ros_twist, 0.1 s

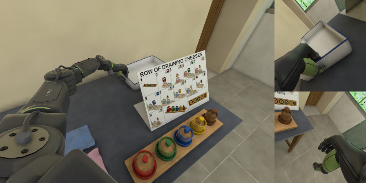R 468 -269 159, 0 1 -100, 100 8 0, 44, tips 15 17 124, 21 76 126, 4 76 126, -13 76 121, -28 79 109. L 610 509 38, 22 -10 -97, -89 38 -24, 0, tips 16 -37 124, 22 -51 126, 3 -50 124, -13 -50 122, -28 -51 109. Base. Head 35 44. Camera 91 48 580, 59 41 -70, 57 -82 0

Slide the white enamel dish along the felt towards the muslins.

right_twist: {linear: {x: 0.000, y: 0.000, z: 0.000}, angular: {x: 0.00, y: 0.00, z: 0.00}}
right_gripper: {position: 0.045}
right_thumb: {thumb_x: 0.000, thumb_y: 0.000, thumb_z: 0.000}
right_index: {index_x: 0.000, index_y: 0.000, index_z: 0.000}
right_middle: {middle_x: 0.000, middle_y: 0.000, middle_z: 0.000}
right_ring: {ring_x: 0.000, ring_y: 0.000, ring_z: 0.000}
right_little: {little_x: 0.000, little_y: 0.000, little_z: 0.000}
left_twist: {linear: {x: -0.122, y: 0.020, z: 0.002}, angular: {x: 0.00, y: 0.00, z: 0.00}}
left_gripper: {position: 0.000}
left_thumb: {thumb_x: 0.000, thumb_y: 0.000, thumb_z: 0.000}
left_index: {index_x: 0.000, index_y: 0.000, index_z: 0.000}
left_middle: {middle_x: 0.000, middle_y: 0.000, middle_z: 0.000}
left_ring: {ring_x: 0.000, ring_y: 0.000, ring_z: 0.000}
left_little: {little_x: 0.000, little_y: 0.000, little_z: 0.000}
cmd_vel: {linear: {x: 0.000, y: 0.000}, angular: {z: 0.00}}
head: {pan: 0.00, tilt: 0.00}
